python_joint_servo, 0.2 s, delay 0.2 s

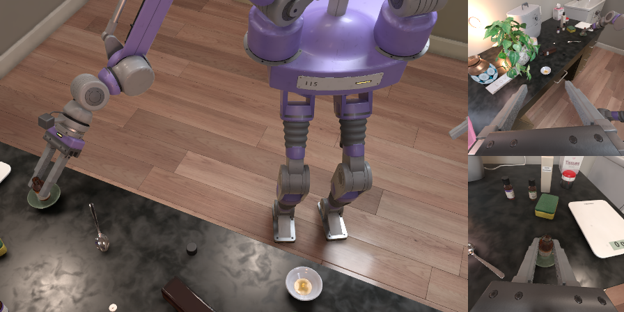R joints 57 43 143 27 36 154, 370 -741 57, 59 -53 -62, -67 -74 0, 28. L joints 11 14 103 57 80 88, 520 86 299, 25 -78 -58, -95 -32 1, 80. Torso joints 280. Camera 1028 -343 927, -64 3 -77, 5 100 0
right.servo_j([0.991, 0.743, 2.487, 0.472, 0.635, 2.691])
right.gripper.move(0.028)
left.servo_j([0.193, 0.239, 1.792, 0.997, 1.394, 1.541])
left.gripper.move(0.080)
torso.move(0.280)

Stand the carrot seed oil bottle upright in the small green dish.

right.servo_j([0.988, 0.776, 2.515, 0.468, 0.634, 2.696])
right.gripper.move(0.018)
